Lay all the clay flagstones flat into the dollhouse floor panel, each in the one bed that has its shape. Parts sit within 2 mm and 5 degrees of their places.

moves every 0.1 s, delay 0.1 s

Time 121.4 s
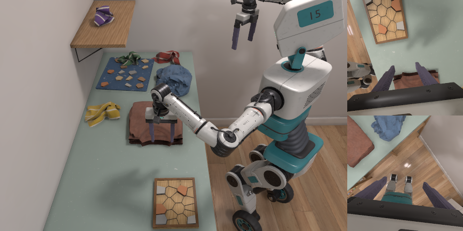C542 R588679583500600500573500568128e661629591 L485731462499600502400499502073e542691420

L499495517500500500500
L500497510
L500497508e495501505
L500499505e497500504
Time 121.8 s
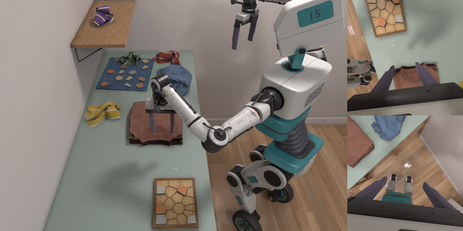C542 R588679583500600500573500568128e661629591 L485728471500600501400500503073e535694426

L500500502e498500502
Le499499501
Le500499500
Le500499500
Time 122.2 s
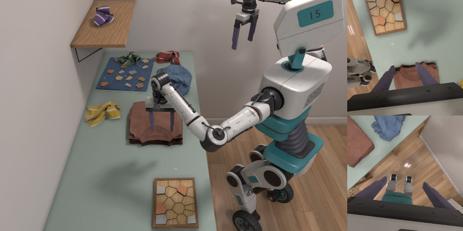C542 R588679583500600500573500568128e661628591 L485728473500600501400500503073e534694427

hold
hold
hold
B504500495
B513500484
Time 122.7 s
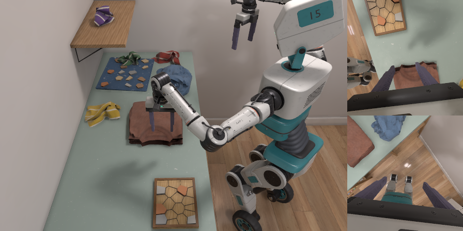C542 R588679583500600500573500568128e661628591 L484728473500600501400500503073e534694427

B524499469
L499501503e500497501 B534498455
R500501503 Le500497501 B542498444
L500500502 B548498436
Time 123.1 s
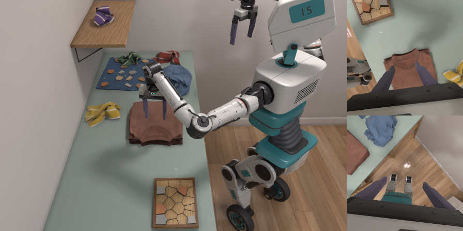C542 R588679597500600500580500560128e662628596 L474728499500600501401500513073e522693444

B552497430
L500500502 B554496428
B553496429
B550497433
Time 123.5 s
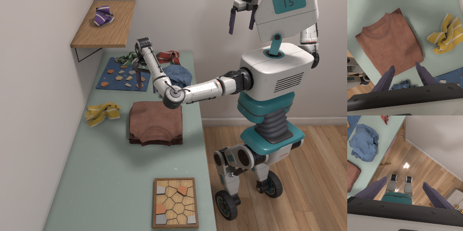C542 R594679626500600500591500542128e666628609 L462728555501600501406500534073e497693489

B544497440
B537498450
L500499498 B528499462
B518500476
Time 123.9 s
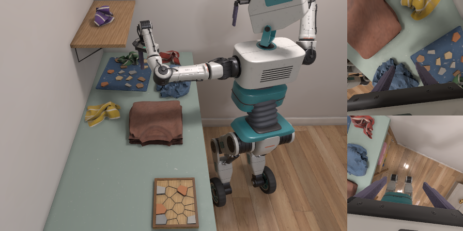C542 R604679648500600500597500525128e672628619 L461728600501600500413500550073e484693532

L499500497 B507500490
R499499497
hold
L500500500
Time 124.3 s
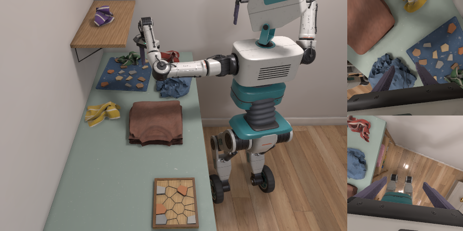C542 R606679651500600500597500523128e673628622 L461728607500600501415500552073e482693542

hold
hold
R500500500
hold
hold
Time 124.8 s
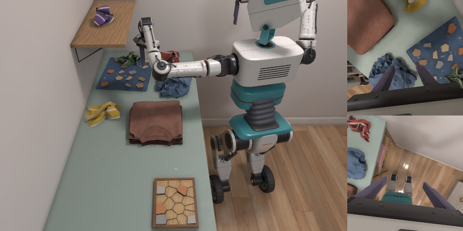C542 R606679651500600500597500523128e673628621 L461728607500600501415500552073e482693542

L492505497
L484512496
L482524503
L485535514
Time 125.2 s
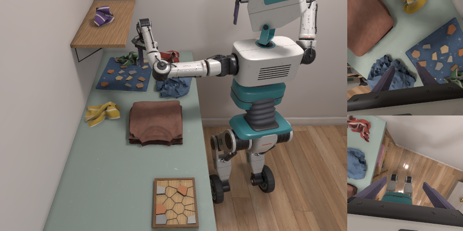C542 R606679651500600500597500523128e673628621 L458730606501600501415500552073e482693541

L489544524
L492547532500501501500
L493544537
L492537538
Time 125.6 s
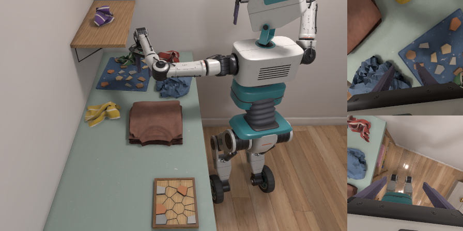C542 R606679651500600500597500523128e673628621 L453748615501600500415500553073e481697548

L487523534500500501500
L483511528
L486508516
L491509506
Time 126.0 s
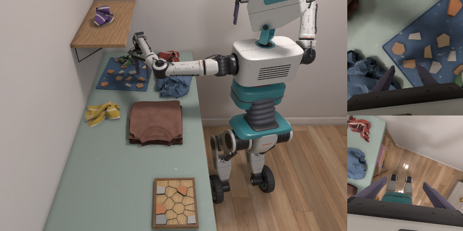C542 R606679651500600500597500523128e673628621 L447760630501600500415501553073e481704564

L495506501
hold
hold
hold
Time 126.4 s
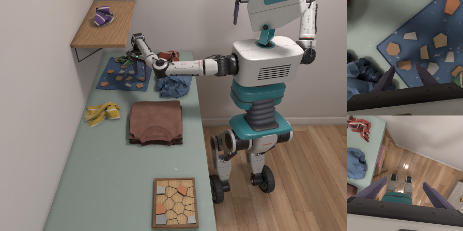C542 R606679651500600500597500523128e673628621 L445762631500600500415500553073e481706566

L499505500
L498511499
L499512499
L499509500500500500460
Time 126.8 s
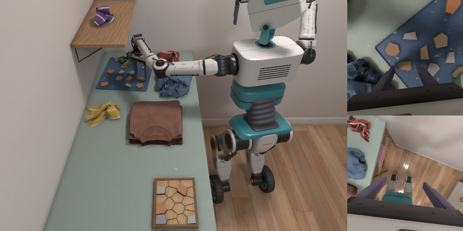C542 R606679651500600500597500523128e673628621 L445765631500600500415500553073e481706566

L500505500500500500460
L500502500500500500460
hold
hold
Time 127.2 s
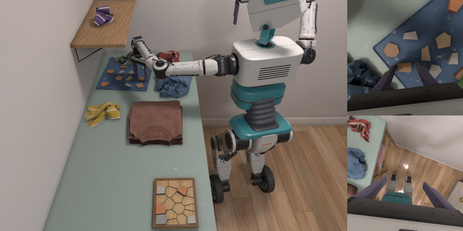C542 R606679651500600500597500523128e673628621 L444767631500600500415500553073e481707566

L500499500500500500460
L500500500500500500490
L500500500500500500490
L500500500500500500490
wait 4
L500491500500502500500
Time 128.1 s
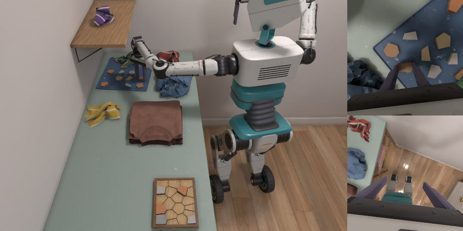C542 R606679651500600500597500523128e673628621 L444767631500600500415500553048e481707566

L501484500500506500500
L501486499500515500500
L501493497500524500500
L501498494500531500500
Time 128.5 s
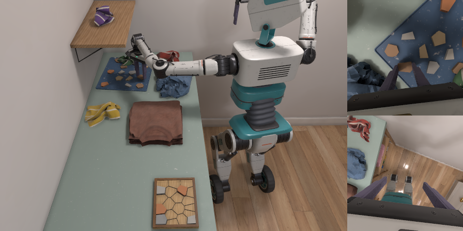C542 R606679651500600500597500523128e673628621 L445762631500600500422500562048e481706566

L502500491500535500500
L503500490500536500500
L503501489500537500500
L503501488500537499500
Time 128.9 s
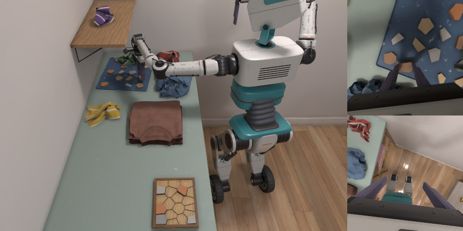C542 R606679651500600500597500523128e673628621 L445762627499600500462499593048e481704561

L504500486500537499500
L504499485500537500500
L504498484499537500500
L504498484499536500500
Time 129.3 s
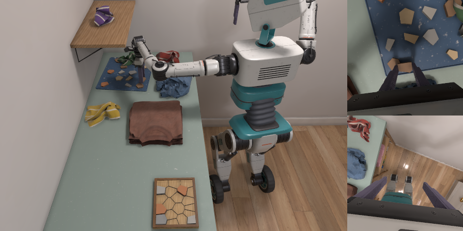C542 R606679651500600500597500523128e673628621 L447762621500600501518499598048e480702554

L504498483500536500500
L504497481500537499500
L504496480500537499500
L504495480500537500500
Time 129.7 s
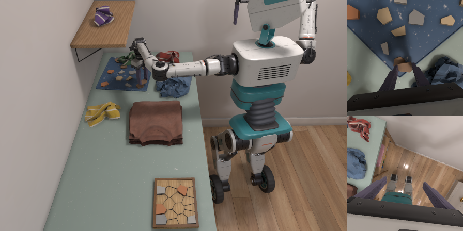C542 R606679651500600500597500523128e673628621 L449761614500600500567500574048e481697546

L504494479500537500500e504487479
L504493477500537500500e506488478
L504492475500537500500
L504491473499537500500
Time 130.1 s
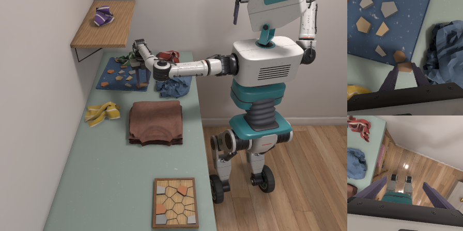C542 R606679651500600500597500523128e673628621 L450758605500600501596500527048e483691536

L503490472499537499500
L503488469500535499500
L503486467500532500500
L502485467500526500500
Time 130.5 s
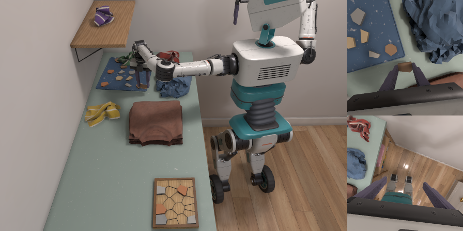C542 R606679651500600500597500523128e673628621 L452754592500600500596500473048e488684526

L501486470500518500500
L501489477500510499500
L501493483499504500500
L500497491499501500500
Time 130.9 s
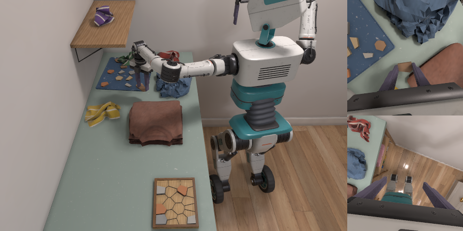C542 R606679651500600500597500523128e673628621 L453748579500600501584500446048e494679516

hold
hold
hold
L500499500 B499500501
